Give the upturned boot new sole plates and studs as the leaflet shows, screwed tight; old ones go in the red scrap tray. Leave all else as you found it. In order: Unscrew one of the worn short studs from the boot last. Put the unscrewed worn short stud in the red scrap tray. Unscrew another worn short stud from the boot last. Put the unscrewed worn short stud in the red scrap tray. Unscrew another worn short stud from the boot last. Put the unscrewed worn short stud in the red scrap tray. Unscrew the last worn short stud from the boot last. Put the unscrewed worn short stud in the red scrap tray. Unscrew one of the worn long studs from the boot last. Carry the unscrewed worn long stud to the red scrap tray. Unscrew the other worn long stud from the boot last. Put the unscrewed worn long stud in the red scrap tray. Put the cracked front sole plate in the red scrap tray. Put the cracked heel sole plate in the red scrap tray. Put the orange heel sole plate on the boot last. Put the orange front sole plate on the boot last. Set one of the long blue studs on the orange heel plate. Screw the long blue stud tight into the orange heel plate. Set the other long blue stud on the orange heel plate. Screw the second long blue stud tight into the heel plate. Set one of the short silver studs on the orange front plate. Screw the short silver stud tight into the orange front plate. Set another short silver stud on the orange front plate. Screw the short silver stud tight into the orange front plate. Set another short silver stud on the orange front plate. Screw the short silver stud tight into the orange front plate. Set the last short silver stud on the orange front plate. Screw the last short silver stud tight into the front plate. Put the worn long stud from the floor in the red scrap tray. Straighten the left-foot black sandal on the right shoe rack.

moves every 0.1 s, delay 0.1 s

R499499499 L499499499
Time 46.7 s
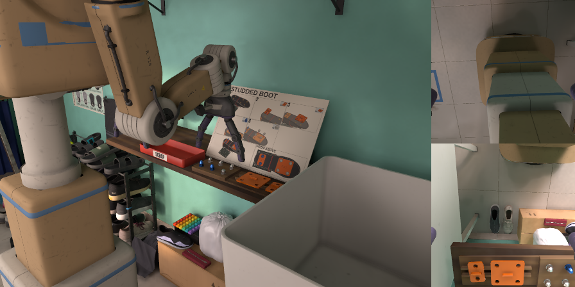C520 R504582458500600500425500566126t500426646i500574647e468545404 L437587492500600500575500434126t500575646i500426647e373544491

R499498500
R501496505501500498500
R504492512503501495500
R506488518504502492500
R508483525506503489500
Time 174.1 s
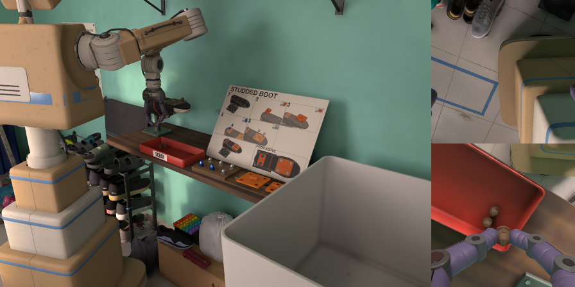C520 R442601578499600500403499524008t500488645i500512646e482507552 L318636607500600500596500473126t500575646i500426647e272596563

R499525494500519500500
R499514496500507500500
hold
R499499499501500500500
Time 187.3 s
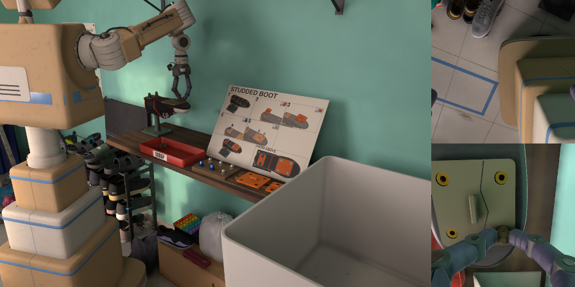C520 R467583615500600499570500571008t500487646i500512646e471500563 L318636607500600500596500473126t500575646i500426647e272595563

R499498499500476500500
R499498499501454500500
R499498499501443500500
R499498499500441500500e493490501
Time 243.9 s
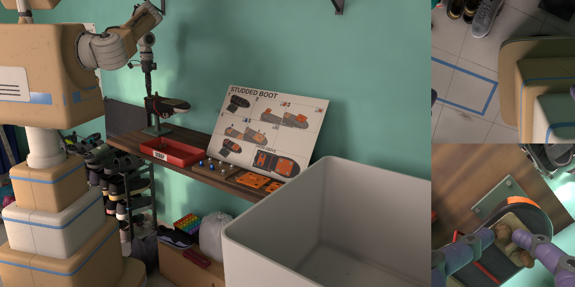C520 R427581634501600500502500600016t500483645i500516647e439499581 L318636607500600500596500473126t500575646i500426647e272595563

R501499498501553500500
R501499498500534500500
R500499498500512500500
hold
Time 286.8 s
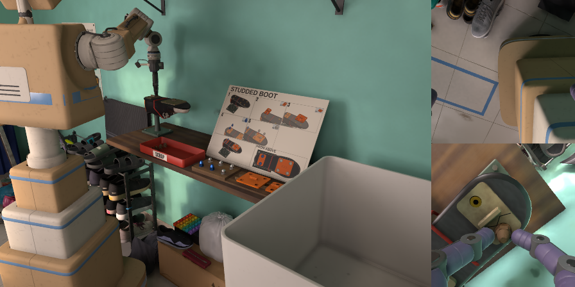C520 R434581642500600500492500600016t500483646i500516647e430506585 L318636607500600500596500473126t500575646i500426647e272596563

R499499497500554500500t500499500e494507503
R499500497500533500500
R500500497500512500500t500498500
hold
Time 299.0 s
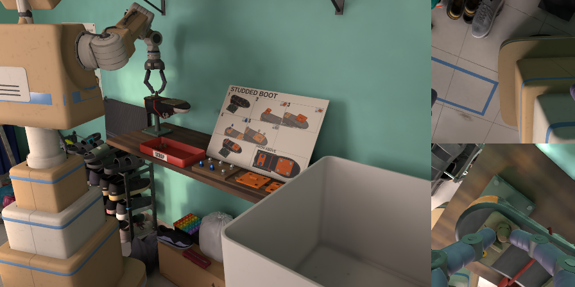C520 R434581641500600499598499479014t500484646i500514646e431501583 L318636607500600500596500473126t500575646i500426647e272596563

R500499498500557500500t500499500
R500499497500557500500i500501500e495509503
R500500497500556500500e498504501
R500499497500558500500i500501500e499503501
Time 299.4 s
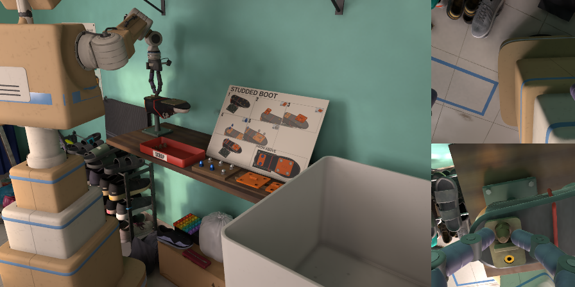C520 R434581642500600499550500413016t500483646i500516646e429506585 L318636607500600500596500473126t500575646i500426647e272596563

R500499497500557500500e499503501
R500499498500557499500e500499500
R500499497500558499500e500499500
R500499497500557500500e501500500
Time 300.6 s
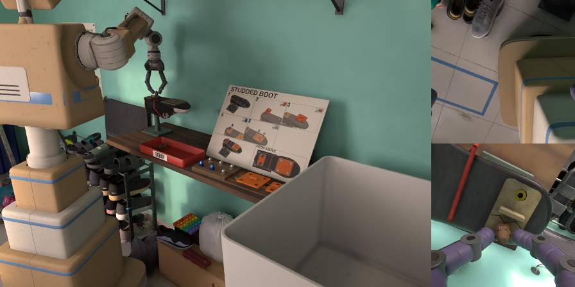C520 R434581642500600500409500542017t500483646i500516646e430505585 L318636607500600500596500473126t500575646i500426647e272595563

R500499498501558500500e499503501
R500499498501557500500e499503501
R500499497500556500500e499502501
R500499497500557500500e498502501
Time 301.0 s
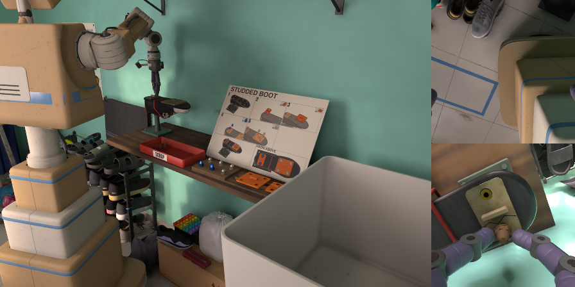C520 R434581642500600500471500596017t500483646i500516646e430505585 L318636607500600500596500473126t500575646i500426647e272595563

R500499498500558500500e498504502
R500499498500558500500e495507503
R500499498500554500500
R500499498501534500500e495509503
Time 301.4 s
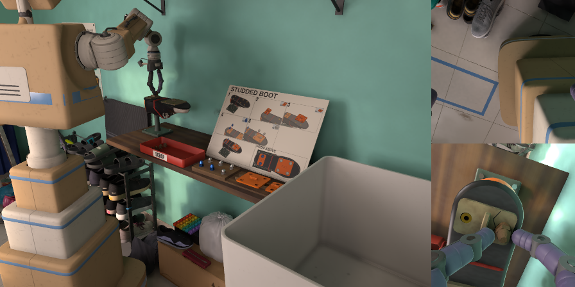C520 R434581642500600500544500590016t500483646i500516646e429506585 L318636607500600500596500473126t500575646i500426647e272596563

hold
R501499497500502500500
hold
hold
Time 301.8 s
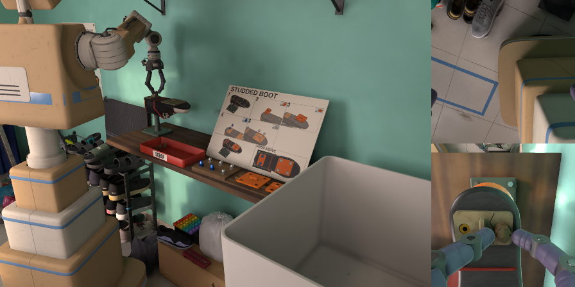C520 R434581642500600500569500573016t500483646i500516646e428508586 L318636607500600500596500473126t500575646i500426647e272596563

R500499497500499500500t500504500i500495500
hold
Rt500504500
R500499497500499500500t500502499i500496498
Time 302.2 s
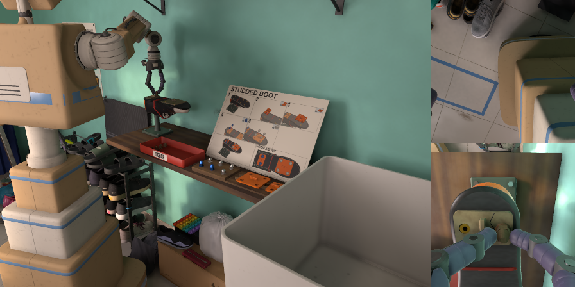C520 R434581642500600500568500573011t500486646i500514647e428508586 L318636607500600500596500473126t500575646i500426647e272596563

R500500497500497500500t500505498i500492497
R500500497501492500500
R500499497501473500500t500505498i500491497
R500499497500454500500e508488496
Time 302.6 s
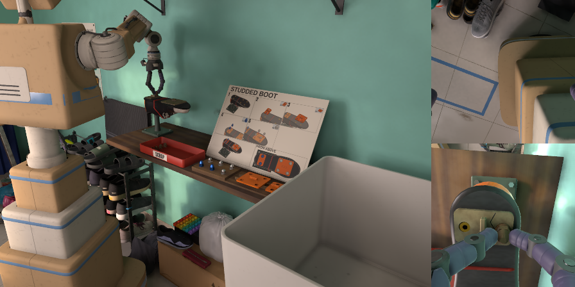C520 R434581642500600500564500577010t500487646i500513646e428508586 L317636607500600500596500473126t500575646i500426647e272596563

R500499497500445500500
R500499497500443500500t500505498i500492497
R500499497500444500500t500506498i500490496e501500500
R500499497500442500500t500507498i500489496
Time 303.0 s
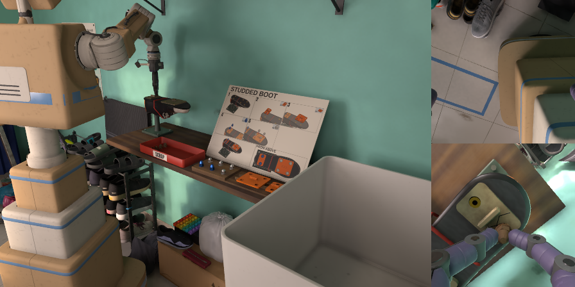C520 R434581642501600500495500600008t500488645i500512646e432502584 L318636607500600500596500473126t500575646i500426647e272596563

R500499497500442501500i500487495e499503501
R500499497500442500500t500508497i500486494e497505502
R500500498500442500500t500509496i500484493e496505502
R500500497500442500500t500510496i500483493e496502501
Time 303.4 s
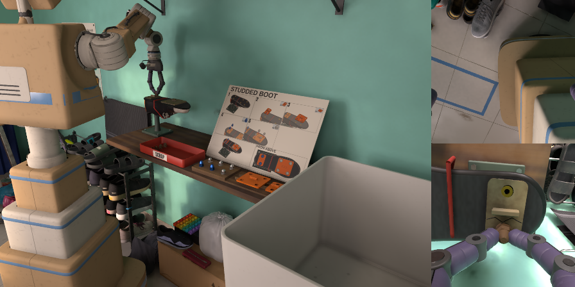C520 R434581642500600501416500554007t500488645i500512646e433502584 L318636607500600500596500473126t500575646i500426647e272595563

R500499497500443500500t500511495i500482492e498505502
R500499497500444500500
R500500497500443500500t500512495i500480491e497502501
R500500497500443500500t500513494i500479490e496504502
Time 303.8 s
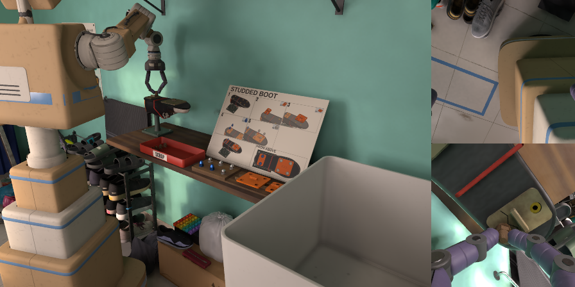C520 R434581642499600500404499472006t500488645i500511646e433502583 L318636607500600500596500473126t500575646i500426647e272595563

R500499497500443500500t500514493e497504502
R500500497500443500500t500515493i500478489e497502501
R500500497500443500500e497503501
R500500497500443500500e496502501
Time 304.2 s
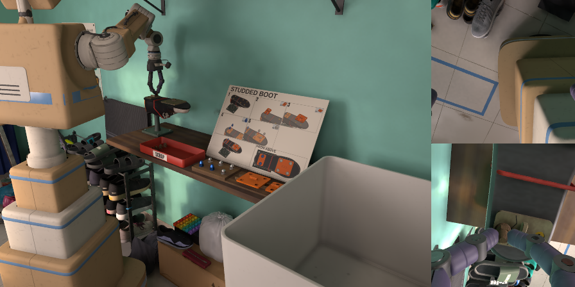C520 R434581642499600499457499410006t500488645i500510646e432502584 L318636607500600500596500473126t500575646i500426647e272595563

R500500498500442500500e497504502
R500500497501442500500e498505502
R499500497501444500500e499503501
R500500497500443500500e499503501
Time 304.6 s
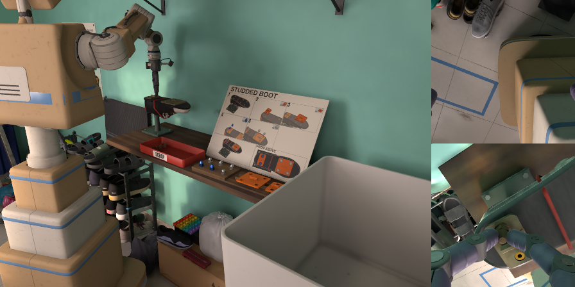C520 R434581642500600500529500404006t500488645i500510646e432502584 L317636607500600500596500473126t500575646i500426647e272595563

R500500497500443500500e497502501
R499500497500442500500e498502501
R499500497500443500500e498500500
R500500497500447500500
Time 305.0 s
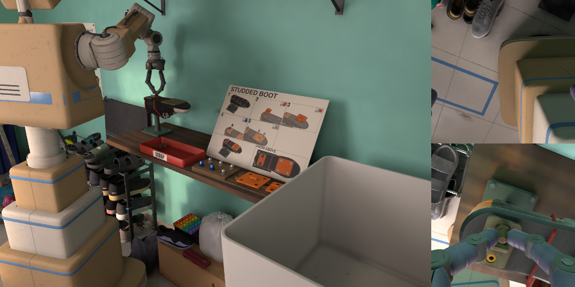C520 R434581642500600500595500468006t500488645i500511646e432502584 L318636607500600500596500473126t500575646i500426647e272595563

R499500497500466500500
R500500497500487500500
hold
hold
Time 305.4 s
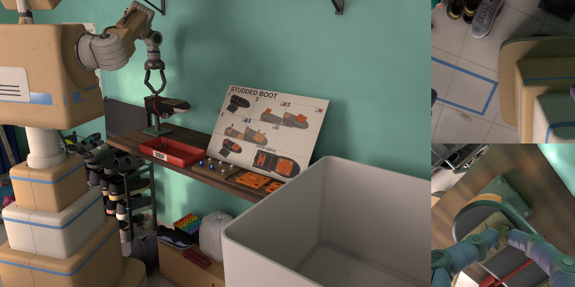C520 R434581642501600500600499509006t500488645i500511646e432500583 L318636607500600500596500473126t500575646i500426647e272596563

Rt500511495i500483493
R500500497500502500500t500504499i500494498
R500500497500505500500t500499500i500501500
R500500497500511500500t500497500i500503500
R500500498500530500500t500497500
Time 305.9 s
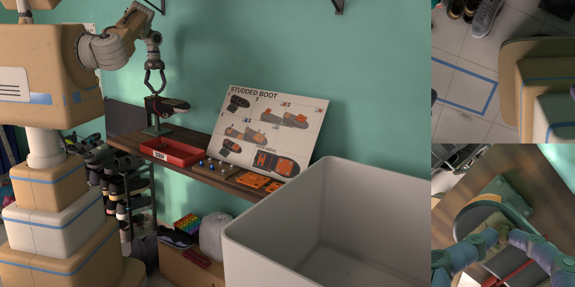C520 R434581641501600500600499505009t500487646i500513646e432500583 L317636607500600500596500473126t500575646i500426647e272596563

R500499498500549500500
R500499498500558500500e490520508
R500499498500561500500e491516506
R500499497500560500500i500501500e495508503
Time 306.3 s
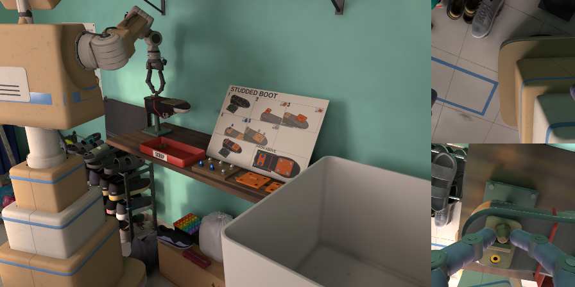C520 R434581642500600500579500439013t500485646i500514646e430504584 L318636607500600500596500473126t500575646i500426647e272595563

R500499497500559500500t500499500e498503501
R500499497500559500500i500502500e498503501
R500500497500558500500t500499500e498504501
R500499498500560500500t500499500e498503501
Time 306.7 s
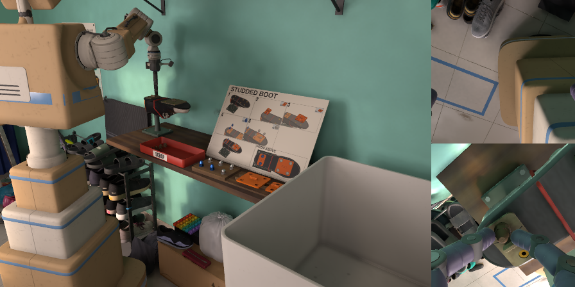C520 R434581641500600500505500400015t500484646i500516646e430506585 L318636607500600500596500473126t500575646i500426647e272595563

R500499497500560500500e500500500
R500499497500559500500e500500500
R500499497500560500500e500501500
R500499497500560500500e499501500
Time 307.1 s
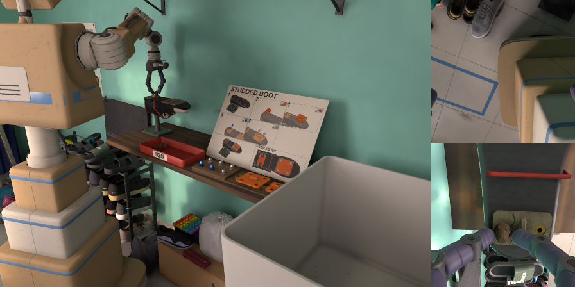C520 R434581642500600500427500432017t500483646i500516646e430506585 L318636607500600500596500473126t500575646i500426647e272595563

R500499497500561500500e499503501
R501499498500559500500e498503501
R500500498500559500500e498503501
R500499497500560500500e500502501
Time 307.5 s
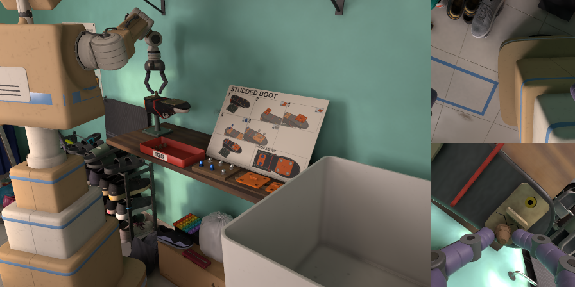C520 R434581642500600500401500513017t500483646i500516646e430506585 L318636607500600500596500473126t500575646i500426647e272596563

R500499497500556500500e499502501
R500499497500536500500
hold
hold
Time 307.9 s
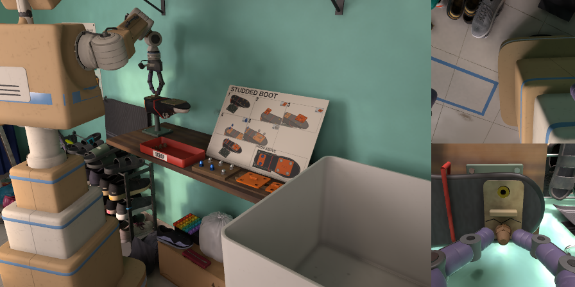C520 R434581641500600500429500570017t500483646i500516646e430506585 L318636607500600500596500473126t500575646i500426647e272595563

R501499498500500500500
hold
R500499497
hold
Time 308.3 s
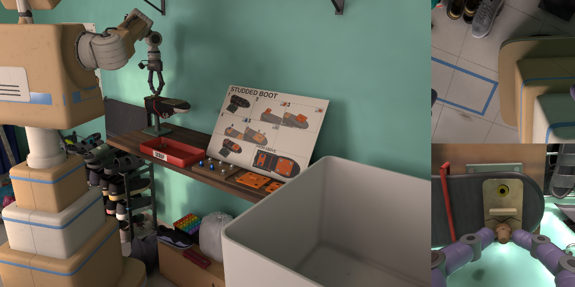C520 R434581642500600500429500570017t500483646i500516646e430506585 L318636607500600500596500473126t500575646i500426647e272595563

hold
Rt500504500i500495500
hold
Rt500504500
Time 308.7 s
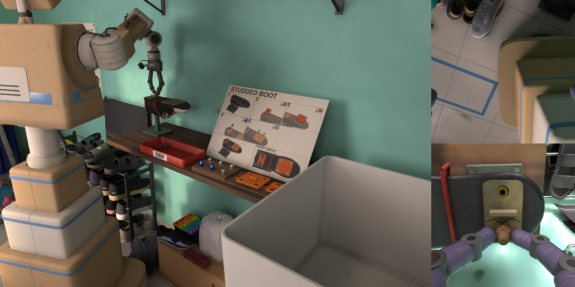C520 R434581641500600500429500570013t500485646i500515647e430506585 L318636607500600500596500473126t500575646i500426647e272595563

R500499498501499500500t500504500i500500499
R500499498501497500500t500503499i500494498
R500499497500492500500t500509496i500485494
R500499498500473500500t500514493i500477489
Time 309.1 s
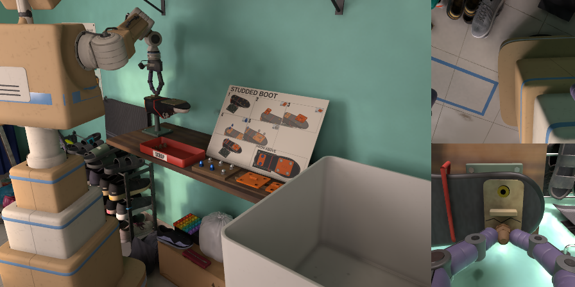C520 R434581642500600501428500569010t500487646i500514646e431506585 L318636607500600500596500473126t500575646i500426647e272595563

R500499498500454500500t500515493i500477489
R501499497500445500500t500516493i500478489
R501499498500444500500e501497499
R500499498500443501500t500515493e497502501
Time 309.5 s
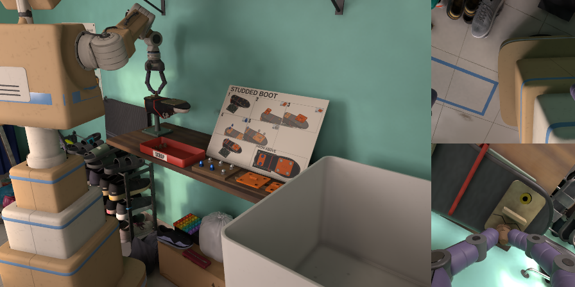C520 R434581641500600500402500519006t500488646i500511646e432502584 L318636607500600500596500473126t500575646i500426647e272595563

R500499498500443500500e498505502
R500499498500444500500e498502501
R499499498500443500500e497502501
R499499498500443500500e498502501
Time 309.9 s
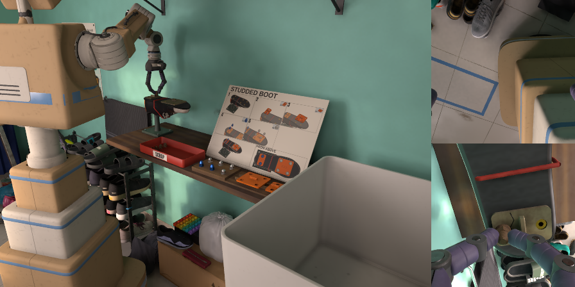C520 R434581641500600500420500440006t500488646i500511646e432502584 L318636607500600500596500473126t500575646i500426647e272595563

R499499498500443500500e498502501
R499499497500443500500e498502501
R499499497500443500500e498505502
R499499497500442500500e498502501
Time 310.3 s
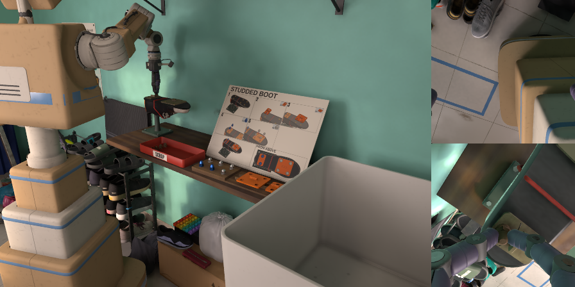C520 R434581642500600499502499400006t500488646i500511646e432502584 L318636607500600500596500473126t500575646i500426647e272595563

R499499497500447500500e498503501
R499499497500466500500
R499499497500487501500
hold
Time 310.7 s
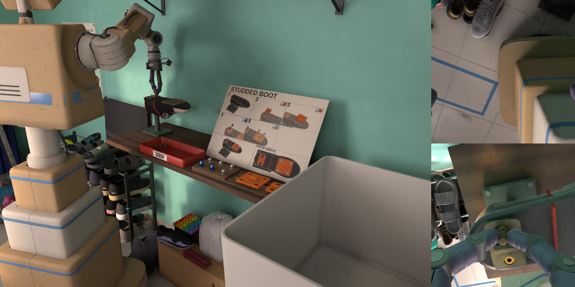C520 R434581642500600500559499419006t500488646i500511646e431502584 L318636607500600500596500473126t500575646i500426647e272596563

hold
Rt500512495i500484493
Rt500504498i500494498
Rt500499500i500501500
Rt500497500i500503500
R499501497500501500500t500497500i500503500
R499503498
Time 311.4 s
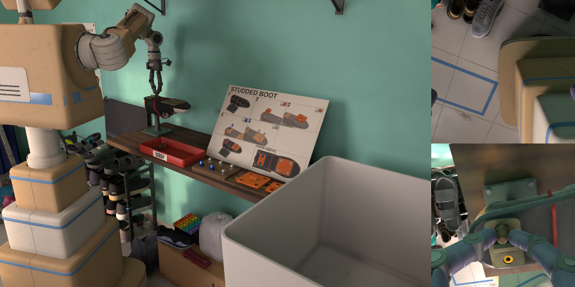C520 R434581641500600500560500420012t500485646i500513646e432502583 L318636607500600500596500473126t500575646i500426647e272596563

R500503498
R501502498
Ri500501500
Rt500499500i500502500
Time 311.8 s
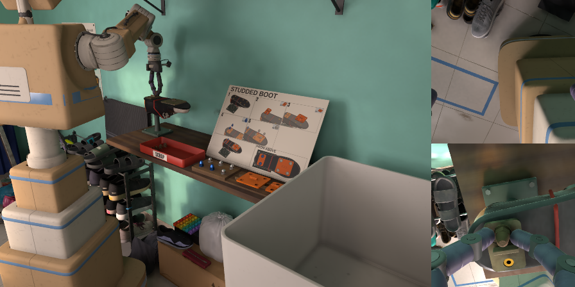C520 R434582641500600499560500420014t500484646i500515646e432502584 L318636607500600500596500473126t500575646i500426647e272596563

hold
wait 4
R500499499
hold
hold
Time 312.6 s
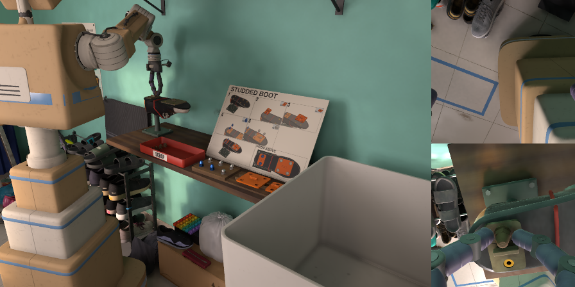C520 R434583642500600500560500420017t500483646i500516646e432503584 L318636607500600500596500473126t500575646i500426647e272596563

hold
Rt500505500i500496500
hold
Rt500505500i500496500
Rt500501500i500499500
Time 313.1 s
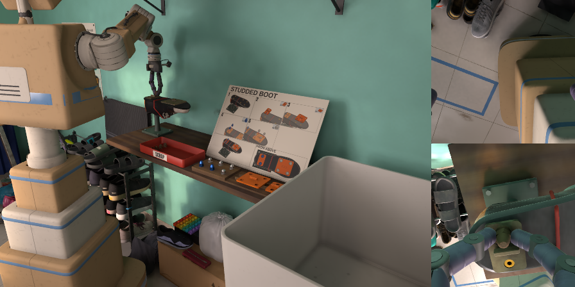C520 R434582642500600500560500420012t500486647i500514647e432503584 L318636607500600500596500473126t500575646i500426647e272596563

Rt500508497i500489496
Rt500515493i500479490
Rt500519490i500473485
hold
R500498497500490500500t500519491i500473486e497504502
R500498497500473500500
R500498498500460500500e498502501
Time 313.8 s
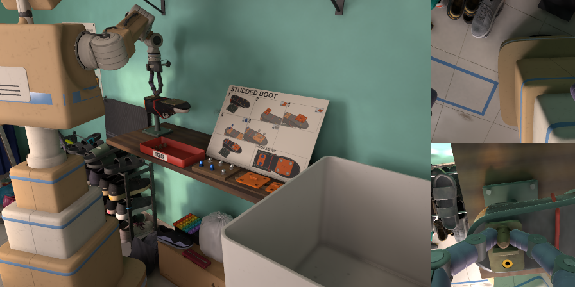C520 R434583642500600499568500426008t500488645i500512646e432503584 L318636607500600500596500473126t500575646i500426647e272595563

R500498497500455500500e498503501
R500498498500464500500e497505502
R500498498500482500500
R500497498
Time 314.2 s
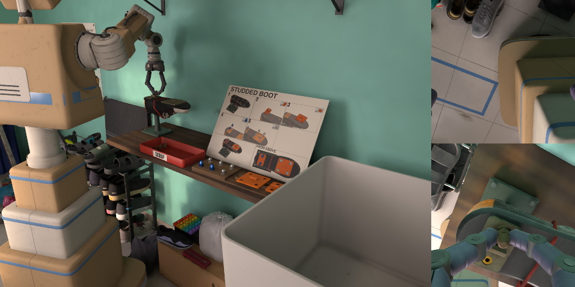C520 R434582642500600499595500469008t500488646i500512646e431503584 L318636607500600500596500473126t500575646i500426647e272595563

R500495498
R500495498
hold
hold
